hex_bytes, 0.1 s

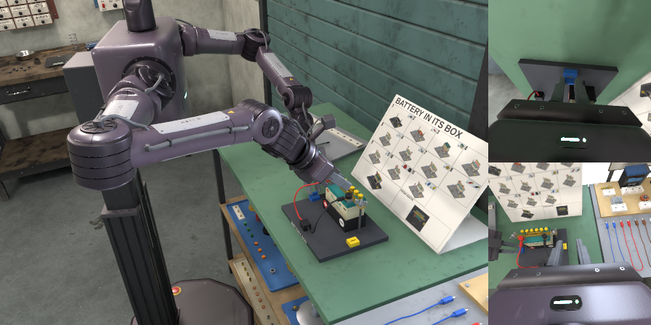R 175 548 779, 67 71 22, 32 0 -95, 26. L 152 761 1048, 15 90 -41, 94 0 33, 18. Base. Camera 814, -4 52 85, 100 8 0

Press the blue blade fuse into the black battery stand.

800800800800800800C45800800800800800800FFF800800800
